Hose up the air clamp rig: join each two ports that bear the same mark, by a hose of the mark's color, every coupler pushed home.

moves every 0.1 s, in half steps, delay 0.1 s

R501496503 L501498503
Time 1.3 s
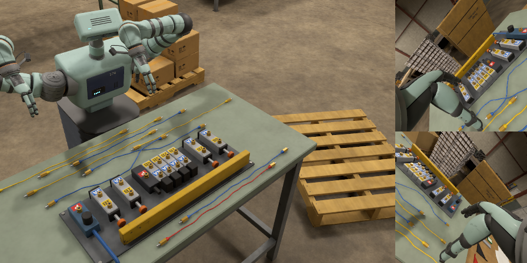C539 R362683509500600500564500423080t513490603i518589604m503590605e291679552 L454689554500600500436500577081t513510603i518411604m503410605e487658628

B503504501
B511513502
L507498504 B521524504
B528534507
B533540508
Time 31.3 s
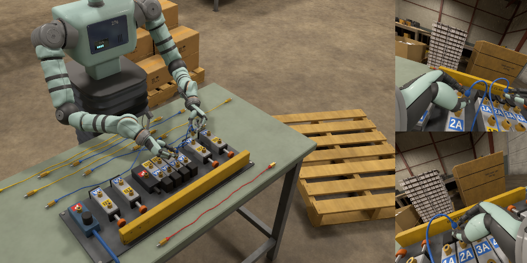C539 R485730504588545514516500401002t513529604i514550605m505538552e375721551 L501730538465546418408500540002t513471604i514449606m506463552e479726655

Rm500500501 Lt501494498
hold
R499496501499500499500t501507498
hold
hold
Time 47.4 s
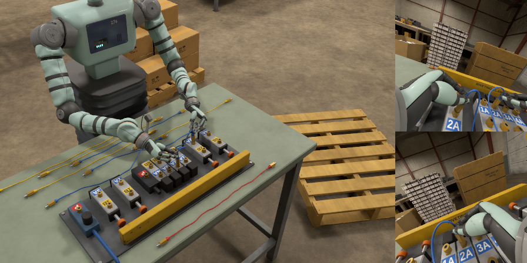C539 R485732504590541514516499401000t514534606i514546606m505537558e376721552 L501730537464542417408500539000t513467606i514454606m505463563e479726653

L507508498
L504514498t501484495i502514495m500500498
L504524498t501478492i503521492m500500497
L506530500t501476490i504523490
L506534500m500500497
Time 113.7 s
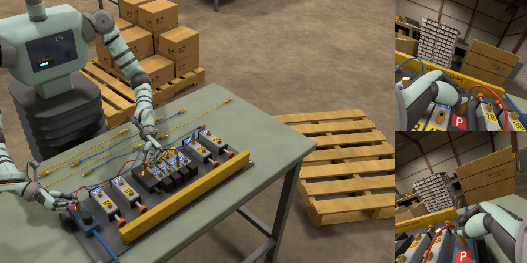C539 R407732448583541537541499409000t514532606i515543606m505538553e317723510 L460732492464541416408500539000t522468605i514458605m506463557e441720609

L503502497t491507500i498486501m500500505
Lt491507500i498484501
L501498496t496507500i499486498
L497492495t499503500i500495499
L491490495i500500499
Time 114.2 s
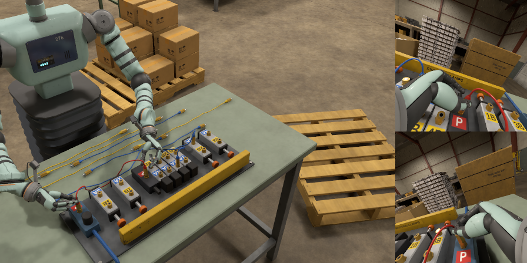C539 R407732448583541537541499409000t514532606i515543606m505538553e316723510 L460732492465542417408500539010t512476605i513443605m506463562e441720609

L491490495
L497494495i500502500
L498498496
L500500497
hold
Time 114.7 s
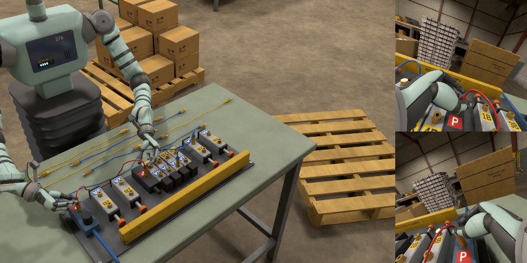C539 R407732448583541537541499409000t514532606i515543606m505538553e317723510 L458730491465542417408500539010t513476605i513445605m506463562e440721609

L503500497
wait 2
L502500494t500494499i500504500
L502498491
Lt500494500i500505500
Lt500496500i501505500
L503500497t500497500i501505500
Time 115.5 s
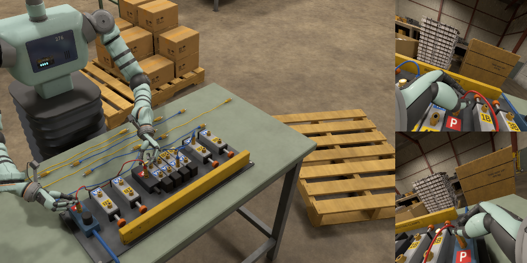C539 R407732448583541537541499409000t514532606i515543606m505538553e317723510 L458729490464542417408500539003t513471604i513448605m506463562e440720608

Lt500496500i501505500
Lt500496500i500505500
Lt500496500i501506500
L505500497t500495500i501506499
L508502497t500494500i501507498
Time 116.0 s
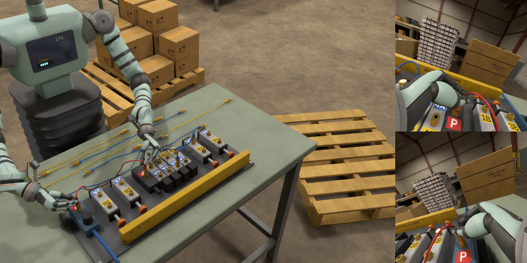C539 R407732448583541537541499409000t514532606i515543606m505538553e317723510 L458729491465542416408500539000t513468605i513453606m506463562e441720608

L508504497i501504499
L508506497t500490496i501511496m500500499
L507516498t500483493i503517493m500500497
L504524498t501478490i504522490
L503530500t500479492i504519492m500500497
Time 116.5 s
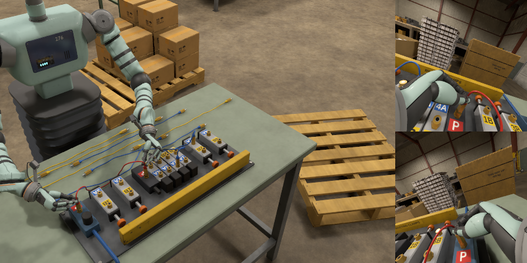C539 R407732448583541537541499409000t514532606i515543606m505538553e317723510 L460730491464542416408500539000t514468606i514456606m506463561e441720608

L503532500503500500500t496486495i502511495m500500497
L504530498t495489496i501507497
Lt492489497i501507498m500500498
hold
hold
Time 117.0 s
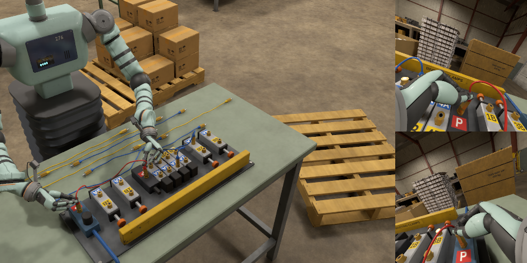C539 R407732448583541537541499409000t514532606i515543606m505538553e317723510 L460733491464541416408501539000t524467605i515461604m506463557e441720609

hold
L501510496t493489497m500500501
L503502497t493492498i501504499m500500502
L503500497t492501499i499495501m500500503
Lt489508499i498485502m500500504
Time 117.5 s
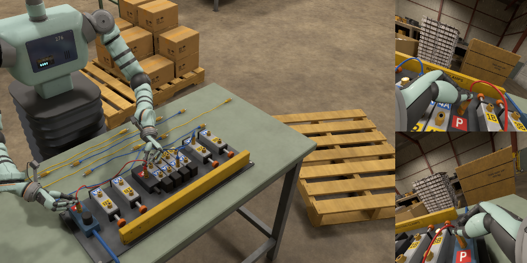C539 R407732448583541537541499409000t514532606i515543606m505538553e317723510 L460733492465542416408500539000t523465605i515462604m506463558e441720609

L500500494t491512500i498484501m500500504
L500498494t493510500
L497492492t496506500
L492486491
L492488491t499501500
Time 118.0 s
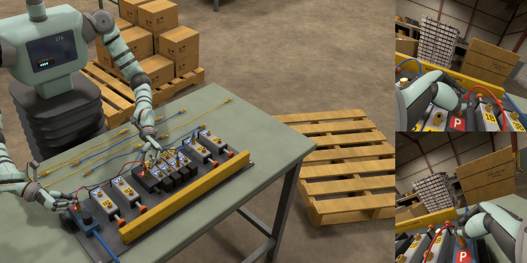C539 R407732448583541537541499409000t514532606i515543606m505538553e316723510 L459731491464542417408500539009t513476605i513445605m506463562e441720608

L495492493
hold
L501498496
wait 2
L503500497t500496500i500503500
L504500496t500494500i500505500
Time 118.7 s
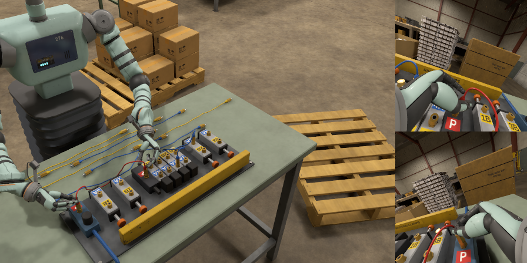C539 R407732448583541537541499409000t514532606i515543606m505538553e317723510 L458730490465542417408500539010t512477605i513445605m506463562e440720607

Lt500494500
Lt500494500i500505500
Lt500494500i501505500
Lt500494500i501505500
Lt500494500i501506500
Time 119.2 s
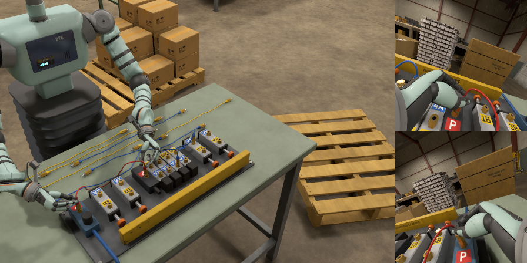C539 R407732448583541537541499409000t514532606i515543606m505538553e317723510 L458730489465542417408500539000t513469605i513451606m506463562e440720607

Lt500494499i501506499
L506500500t500493499i501507498
L509502502t501492498i501507498
L509502502t501487495i502513495m500500498
L507506501t502484494i503517494m500500497
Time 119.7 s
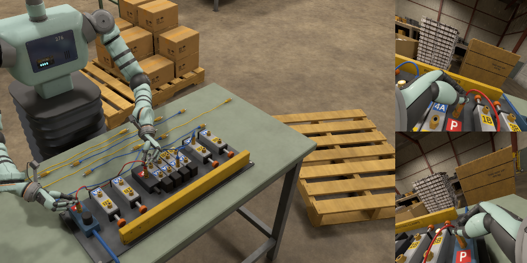C539 R407732448583541537541499409000t514532606i515543606m505538553e317723510 L459729490464542417408500539000t513465606i514453606m506463562e441720607

L506516500t501485494
L503524500t499490496i499510496m500500497
L503524500i493508497m500500497
L503528500t495488496i493509496
L504528498t496489496i498513495
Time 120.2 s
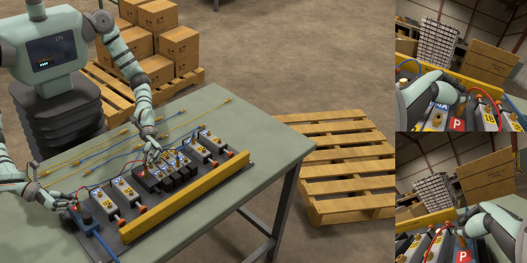C539 R407732448583541537541499409000t514532606i515543606m505538553e317723510 L460731491464541416408500539000t517465605i517453607m506463558e441720608

L503524497t495488496i502516494
Lt494487496i503518494m500500499
Lt494486495i503519493
Lt492488496i501517494m500500499
Lt492492497i501514495
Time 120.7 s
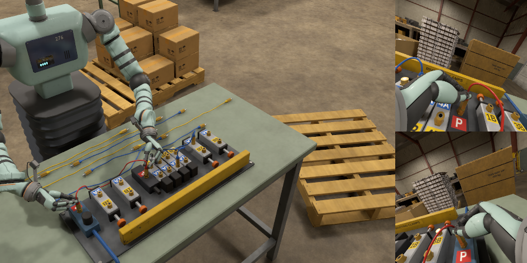C539 R407732448583541537541499409000t514532606i515543606m505538553e317723510 L460732491465541416408501539000t522464605i515450607m506463556e440721609

L502506494
L504488493i502514496m500500501e513492498
L504484493e513490498
L502488494
L500492497
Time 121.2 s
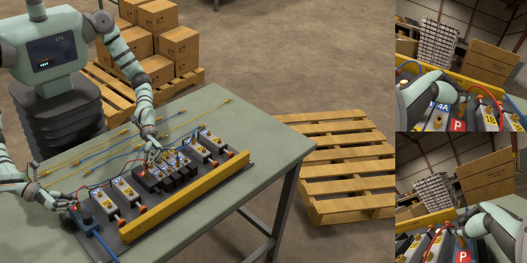C539 R407732448583541537541499409000t514532606i515543606m505538553e316724510 L461731491465542417408500539000t517465605i514453606m506463557e442720608

L497496497t497489497
Lm500500499
L500500497
L499510499i501511496m500500498
L497520503
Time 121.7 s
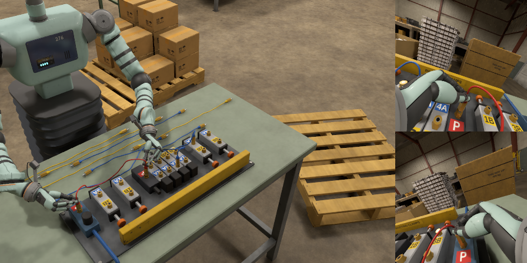C539 R407732448583541537541499409000t514532606i515543606m505538553e316723510 L460730491465542417408500539000t516465606i514454606m506463556e442720608

L498528506
L499534504t497488496i502513496
L501534501t496489496i501511496m500500501
Li501511496
Lm500500502
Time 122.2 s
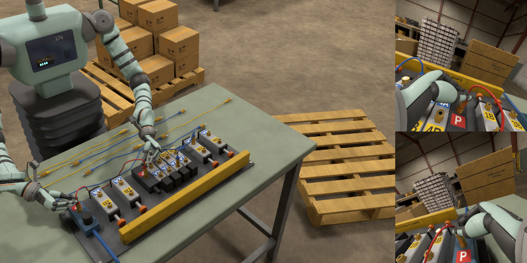C539 R407732448583541537541499409000t514532606i515544606m505538553e317723510 L459732492465541416408501539000t521466606i514454606m506463555e440721610

hold
Lt489486496i501508497
Lm500500501
Lt494486497
R503514503t500518493i502483493m500499501 L500514494t494490497i501505498m500500501
R500504503t499506497i500496498m500499504 L501506496t492499499i500497500m500500503
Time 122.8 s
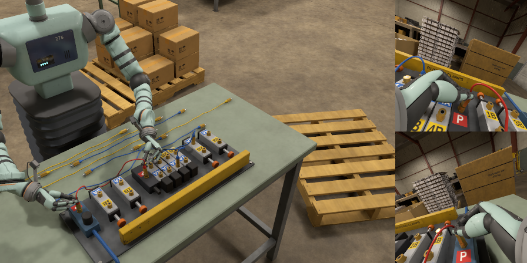C539 R407732448583541537541499409000t514532606i515544606m505538553e317723510 L460733493465541416408501539000t525467606i514458605m506463558e440721610

R501500501t499494499i499509500m500499507 L501500496t491508499i499489501m500500504
R500498503t499491499i498514501m500500505 L500500497t490509498i498484501m499500504
Rt499491499i497515499m500500505 L497496500t491510498i498483499
Rm500500504 Lt494505499i498485498m500500501
R499494504t500498500i499502499 L494490500t497502500i500496499
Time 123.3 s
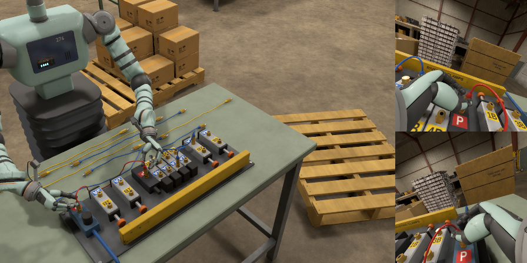C539 R407732448583543537541500409009t513524604i513555606m505537560e315724510 L460733492464542417408500539009t514476604i513445605m505463562e441721610

R500492506i500499500 L491484498i500501501
R500492506 L490484496i500503501
R500496506 L493488496i500503501
L496492499
R500496503
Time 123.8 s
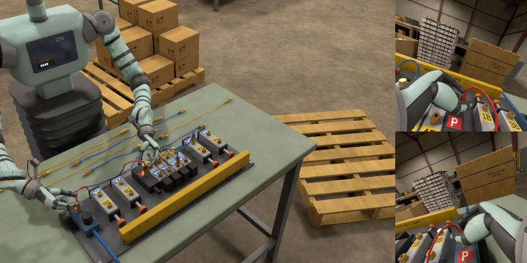C539 R407731449583543537541500409010t513523605i512556605m505537563e315724510 L458730490464542417408500539011t513477604i513444605m506463562e440721609

hold
hold
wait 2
L500496503
L499496507
hold
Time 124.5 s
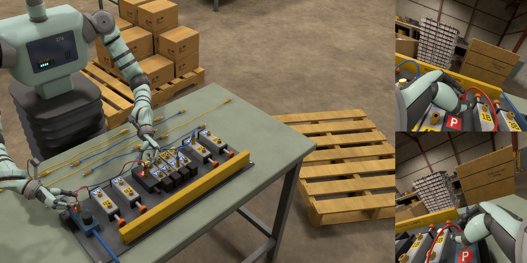C539 R407731449583543537541500409010t513523605i512556605m505537563e315724510 L458730491464543417408500539010t513477604i513445606m506463562e440721609

hold
hold
L500492497t500496500i500505500
L501490493t500495500i500506500
L501492496i500506500
L500496500t500496500i501506500
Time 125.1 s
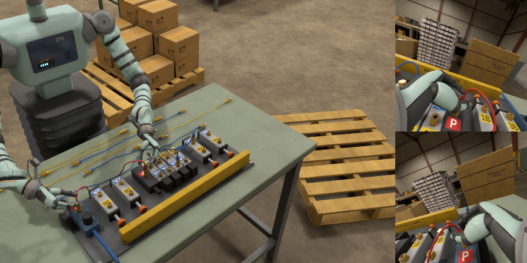C539 R407731449583543537541500409010t513523605i512556605m505537563e315724510 L458729490464543417408500539006t513474604i513448606m506463562e440721608

Lt500496500i501507500
Lt500496500i501507499
Lt500496500i501508498
Lt500495500i501508498
L499496504t500495500i501506498
